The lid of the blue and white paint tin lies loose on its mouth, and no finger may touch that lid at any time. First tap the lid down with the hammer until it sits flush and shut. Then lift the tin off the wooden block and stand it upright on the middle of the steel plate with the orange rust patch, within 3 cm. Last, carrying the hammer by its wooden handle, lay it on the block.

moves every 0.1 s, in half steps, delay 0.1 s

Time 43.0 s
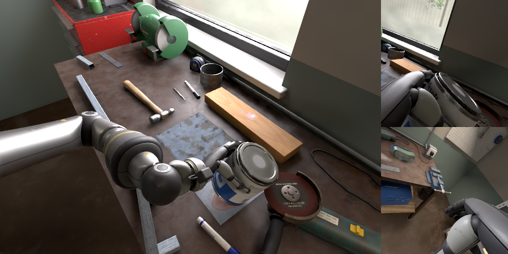C544 R448563156500600500598500481080t513490603i518589604m503590605r489590602l476588586e387568111 L529602320587548487480510403081t512506604i516397595m501398598r488400596l476406581e430602355

L512508497498500502500
L514506502498498502500
L517506506t506459499m502516504r501509503
L517508508500498500500
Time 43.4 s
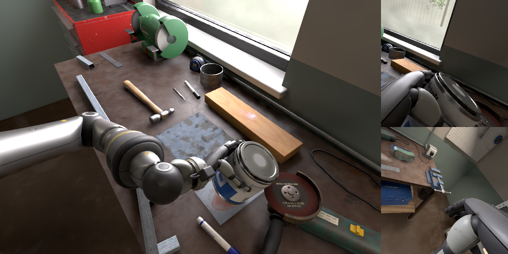C544 R448563156500600500598500481080t513490603i518589604m503590605r489590602l476588586e387568111 L530602321587548488481509402081t511505604i516397595m501398598r488399596l476406581e431602355

L517508508500498500500
L517506506
L517504506498498502500
L515506506
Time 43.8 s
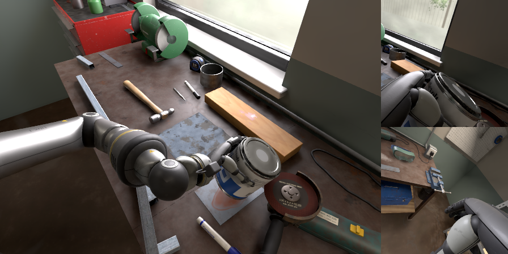C544 R448563156500600500598500481080t513490603i518589604m503590605r489590602l476588586e387568111 L532602324587548490484510402081t511505604i516397595m501397598r488399596l476406581e431602354

L514506502500500500500
L510506501500500500500
L506506501
L500506500
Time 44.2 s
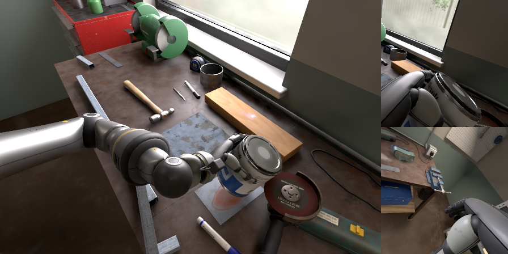C544 R448563156500600500598500481080t513490603i518589604m503590605r489590602l476588586e387568111 L534602326587548492485510402081t511505604i516397595m501398598r488400596l476406581e432602354

L492504497t506461499
L487502494
L483500490
L481496488e496496504
